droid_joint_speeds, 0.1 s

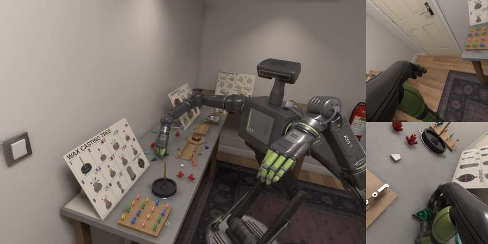R joints 70 69 -88 90 109 -43 -46, 485 -325 -1, 1 0 -100, 59 81 1, 23, tips 16 21 106, 16 73 108, 6 44 74, -10 40 66, -21 39 60. L joints 83 68 -31 104 78 -109 26, 427 389 360, 1 0 -100, -100 -1 -1, 96, tips 15 12 123, 21 -106 124, 4 -106 125, -13 -107 122, -28 -104 102. Torso joints 420. Base. Camera 938 738 736, -43 -81 -40, -89 44 7

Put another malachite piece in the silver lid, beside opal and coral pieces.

[0.13, -0.02, -0.22, -0.04, 0.11, 0.09, -0.09, 0.76, 0.000, 0.000, 0.000, 0.000, 0.000, 0.000, 0.000, 0.000, 0.000, 0.000, 0.000, 0.000, 0.000, 0.000, 0.000, 0.00, 0.00, 0.00, 0.00, 0.00, 0.00, 0.00, 0.00, 0.000, 0.000, 0.000, 0.000, 0.000, 0.000, 0.000, 0.000, 0.000, 0.000, 0.000, 0.000, 0.000, 0.000, 0.000, 0.000, 0.000, 0.000, 0.00]
